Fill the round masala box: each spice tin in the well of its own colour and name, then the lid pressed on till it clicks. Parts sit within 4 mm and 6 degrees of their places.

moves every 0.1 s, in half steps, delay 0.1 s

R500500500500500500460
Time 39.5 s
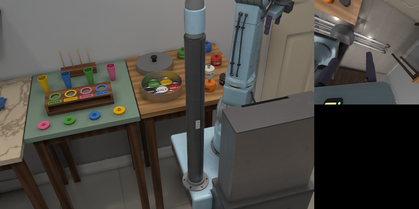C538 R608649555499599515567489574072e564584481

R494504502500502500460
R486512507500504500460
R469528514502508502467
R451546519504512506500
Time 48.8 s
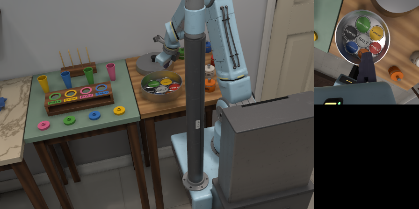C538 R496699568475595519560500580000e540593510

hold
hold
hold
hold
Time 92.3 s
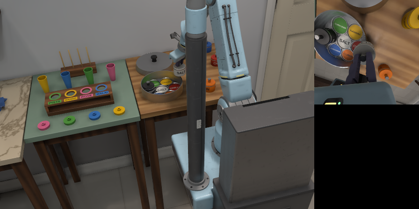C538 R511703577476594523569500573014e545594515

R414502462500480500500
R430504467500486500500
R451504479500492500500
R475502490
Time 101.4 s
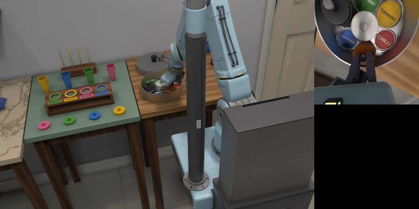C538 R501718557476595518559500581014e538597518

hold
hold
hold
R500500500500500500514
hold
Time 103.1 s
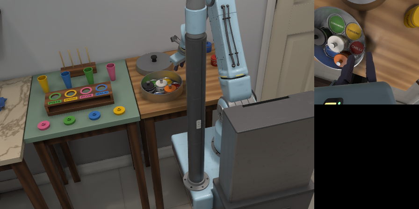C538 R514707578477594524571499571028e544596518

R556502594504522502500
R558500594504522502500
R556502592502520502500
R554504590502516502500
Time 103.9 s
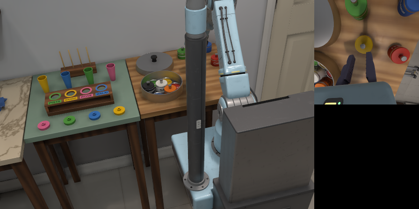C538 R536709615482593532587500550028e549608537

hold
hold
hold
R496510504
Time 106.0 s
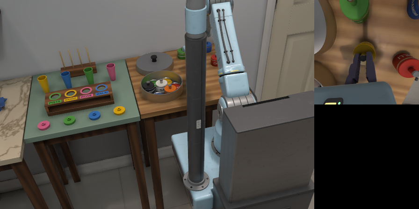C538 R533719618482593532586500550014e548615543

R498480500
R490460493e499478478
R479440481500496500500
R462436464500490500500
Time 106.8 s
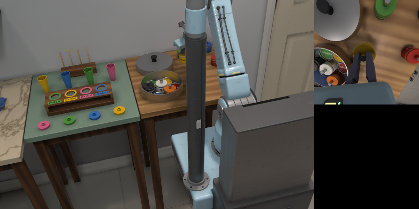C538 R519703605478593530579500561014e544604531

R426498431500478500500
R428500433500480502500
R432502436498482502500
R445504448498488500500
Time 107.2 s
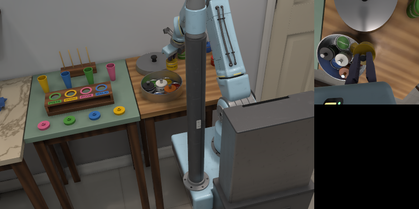C538 R503703590473593526568500573014e540600523

R462504466500494500500
R481502481
R494500494
hold
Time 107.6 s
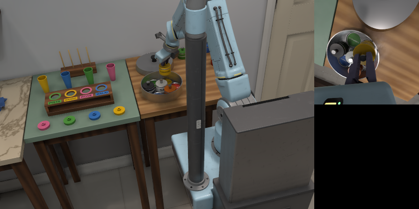C538 R496703583472593524565500576014e537598520

R500500500
hold
R502506500
R504520500
R504536500
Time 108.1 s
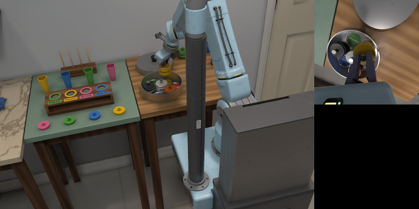C538 R496704583472593524565500576014e536599520

R502548500
R502550500
R502540500
R500530498
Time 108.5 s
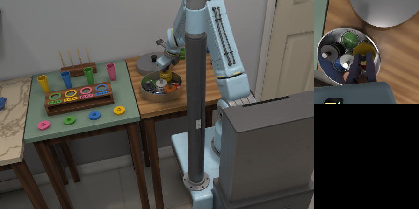C538 R496713583472593524565500576014e536603526

R500520500
R500510500
hold
hold
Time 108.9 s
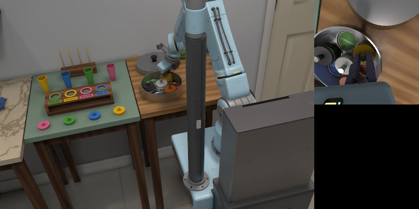C538 R497718583472593525565500576014e536605530

R500500500
hold
hold
hold
R500500500500500500513
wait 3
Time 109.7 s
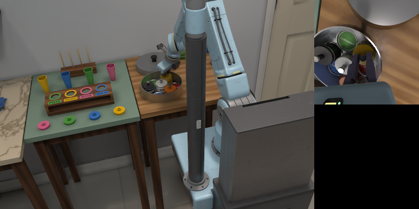C538 R497718583472593525565500576022e536605530

R500496502
R502484502
R506468506
R509450517500502500500
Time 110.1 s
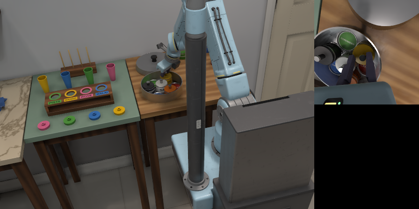C538 R497717584472593524565500576028e536604529

R518448535500506500500
R530468560500510500500
R541488583500514500500
R544498593502514500500
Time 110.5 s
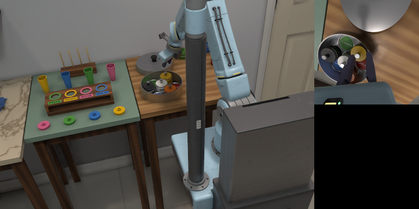C538 R499707589472593525567500574028e537602526

R544500591502516500500
R548500593502518500500
R548502595502516500500
R546500595502516502500
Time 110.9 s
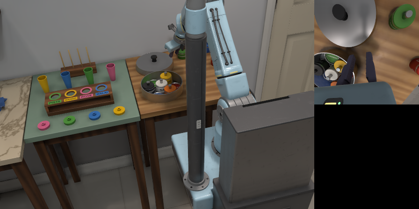C538 R510707611476592529577500564028e538609535

R544500593502514502500e517546549
R543504587502510500500e517548549
R537508575502508500500
R523514550
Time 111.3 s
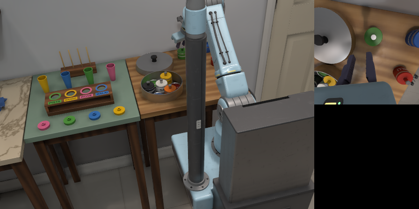C538 R520707632478592532583500556028e541619546

R513516523
R503510508
hold
hold
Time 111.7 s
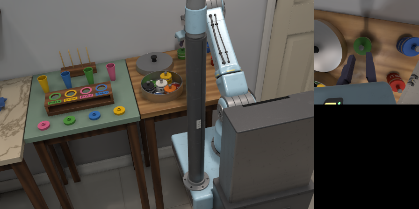C538 R524710639478592533584500554028e542624550

hold
R498510502
R494520506
R491528509
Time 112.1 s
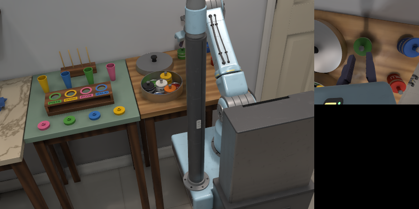C538 R523711639478592533584500555028e542625551

R489530511
R489528509
R492520505
R494512502
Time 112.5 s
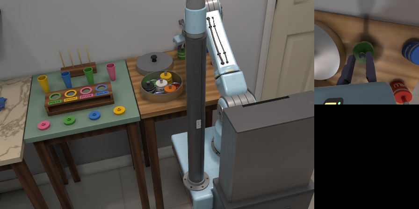C538 R521717641478592533584500555028e540629554

R494506500
R496504500
R500502500
hold
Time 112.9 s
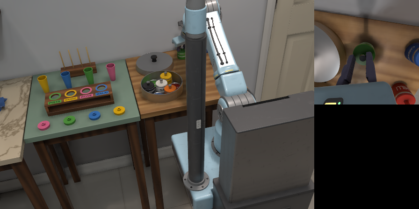C538 R520719641478592533584500555028e539631554

hold
R500500500500502500472
hold
hold
hold
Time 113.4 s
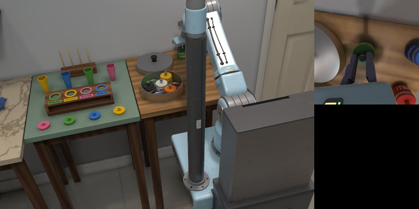C538 R520719641479592533584500554021e539631554

hold
hold
R500498500
R500486500
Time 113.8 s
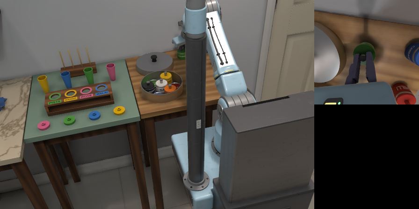C538 R520719641479592533584500554014e539631554

R498470496
R489450483500498500500
R476436466500496500500
R463440446500492500500
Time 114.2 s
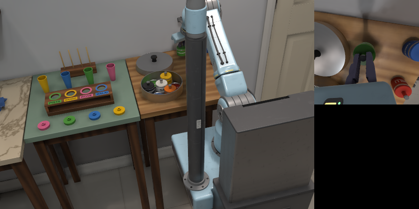C538 R519711639478592533584500555014e539627551

R454452431500488500500
R447468422500486500500
R445480418500484500500
R443488414498480500500e499460456
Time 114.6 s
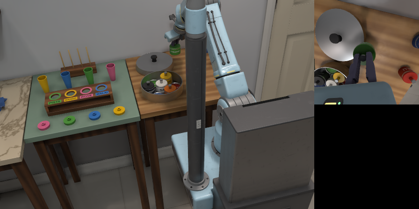C538 R510702626476592532579500561014e536614540

R443494414498480500500
R443498416500480500500
R443500416500480500500
R443502416498480500500
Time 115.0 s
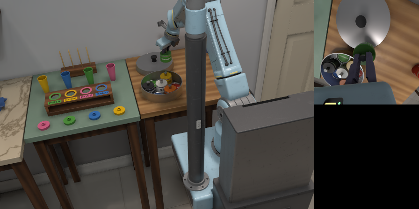C538 R498700607472592528570499572014e535606531

R443502416498482500500
R445506420500486502500
R452508429500490502500
R467510448500494500500
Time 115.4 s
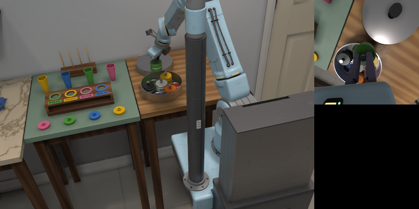C538 R484702587468592524559500581014e532602523

R480512469
R491508487
hold
hold
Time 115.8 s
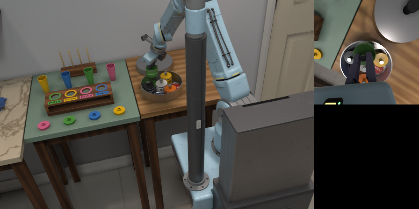C538 R480704581467592523557500582014e529601520

R502512498
R502528496
R502542498
R502550498
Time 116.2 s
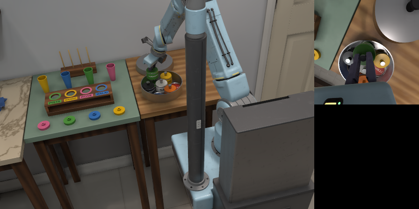C538 R481708580467592523557500582014e529602521

R500546498
R500536500
R500524500
R500514500
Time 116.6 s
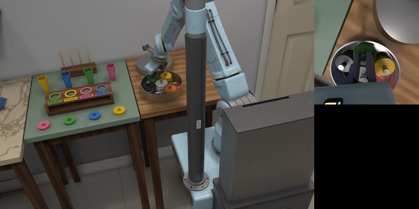C538 R481717580467592523557500582014e528606527

hold
hold
R502502500500500500514
hold
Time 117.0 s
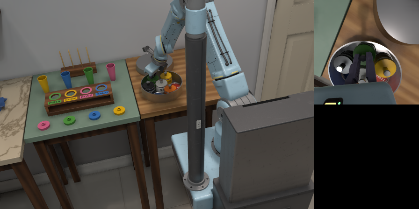C538 R481718580467592523557500582014e528607529

R500500500
hold
R500496500
R502486502
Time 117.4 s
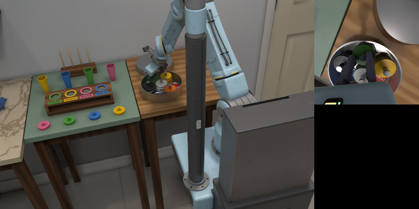C538 R481718580467592523557500582028e528607529

R506470506
R521454511500504500500
R541446517498508500500
R566456526498514500500e541476485
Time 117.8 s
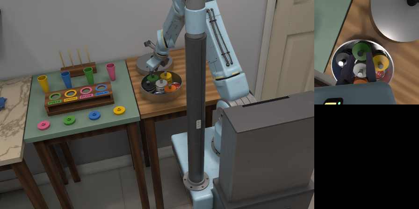C538 R484710582468592524559500581028e530604525

R588472538500518500500
R599488542498522500500
R600494540498524498500
R602498541498526498500
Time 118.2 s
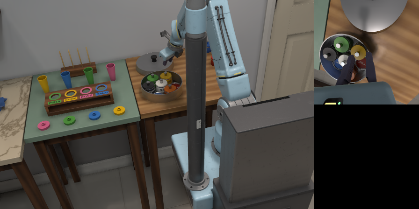C538 R503705590472592527570501571028e539600524

R602500541500526498500
R604502541500526500500
R604502541498528500500
R602502541498528498500
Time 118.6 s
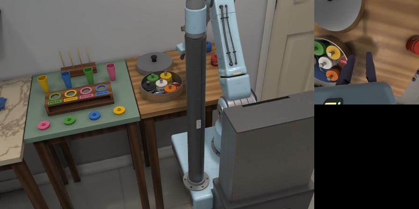C538 R526705599478592531583501556028e546600526

R599504542500526498500e533512522
R602506541500524498500
R602508541498520500500
R596510540498516500500
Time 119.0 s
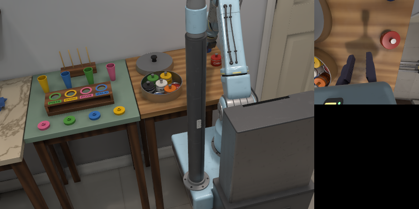C538 R548706609485593534592500539028e553603531

R586514538500512498500
R562516526500508498500
R537516514
R516512507
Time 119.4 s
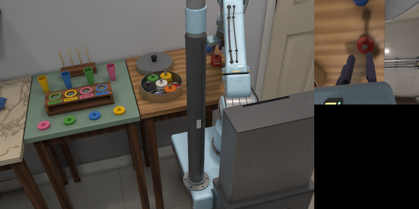C538 R564709615488593534595500532028e560608537

hold
hold
hold
R498508502502500500500
R496520506
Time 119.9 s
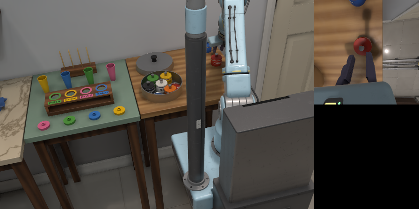C538 R565710616488593534595500532028e561609538

R493528510
R493532512
R491528509
R492522505
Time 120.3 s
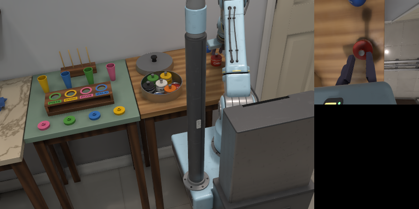C538 R564715618488593535595500532028e561612541

R492512503
R494508502
hold
hold
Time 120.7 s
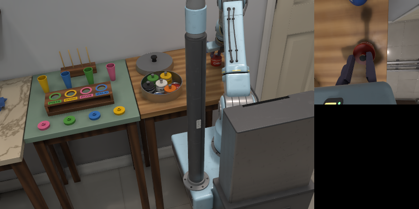C538 R562719619488593535595500532028e561614544

hold
R500500500500500500472
hold
hold
hold
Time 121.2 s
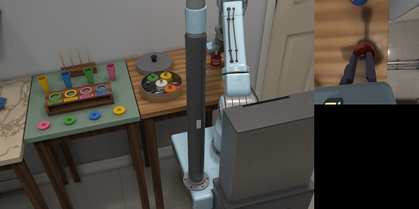C538 R562719619488593535595500532017e561614544

hold
hold
R502498500
R500486498
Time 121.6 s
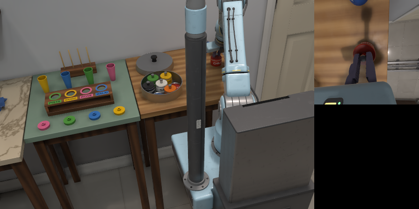C538 R562719619488593535595500532014e561614544

R496470496
R477450481500498500500
R458436465500494500500e481454449
R437442448500488500500e480450441
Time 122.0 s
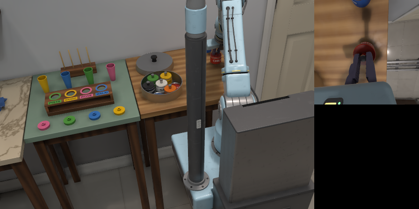C538 R560713617488593535594500533014e559610540

R424460435500482500500e478456442
R412476428500476500500e477462446
R414486428500474502500e481470453
R414494428500472502500e482476461
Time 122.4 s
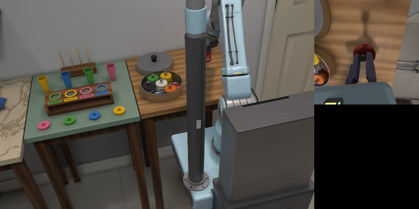C538 R545703604484593534589499545014e554600527

R412498428498470500500e484480465
R411498426498470500500
R412500428500472500500
R416502429500476500500
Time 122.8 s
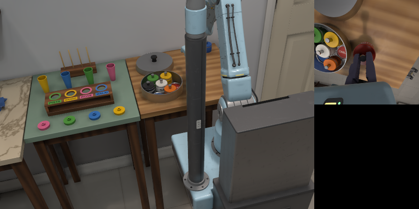C538 R526702588477593529578500563014e550596519

R418502433500482500500
R435502446500488502500
R460504465
R481504483498498500500
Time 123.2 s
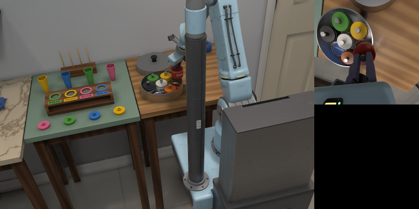C538 R510703574473593526568499573014e545593513

hold
hold
hold
R502512504
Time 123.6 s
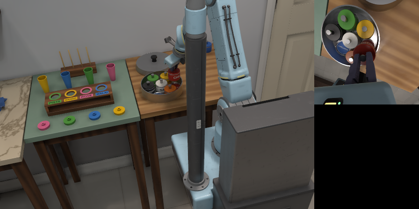C538 R506703571473593525567500574014e543593512

R502528504
R502542504
R500548502
R500546500
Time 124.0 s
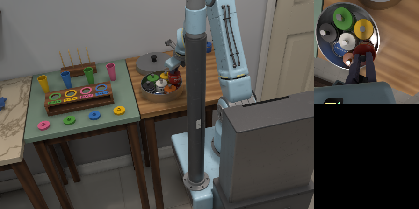C538 R507709572473593525567500574014e543596517

R500536498
R500522498
R500514500
hold
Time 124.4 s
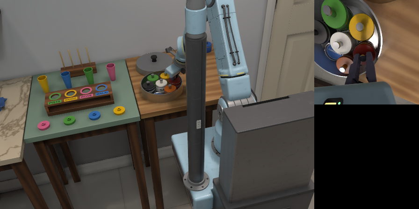C538 R506717572473593525567500574014e544600525

hold
hold
R500500500500500500513
hold
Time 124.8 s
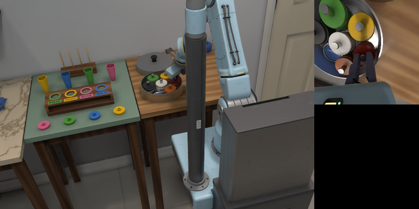C538 R507718572473593525567500574014e545600525

hold
hold
R500498500
R502484502
